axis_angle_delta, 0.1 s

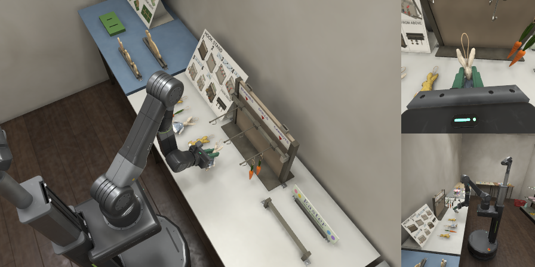R 537 65 115, 86 8 -51, 13 -99 7, 17. Base. Camera 141 -625 1456, 24 51 -83, 87 -49 -4

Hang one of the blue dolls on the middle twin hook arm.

position: 0.2 -0.4 0.8; rotation: -0.19 -0.90 -0.40 9.5; gripper: 1.5
base: 0.0 0.0 0.0
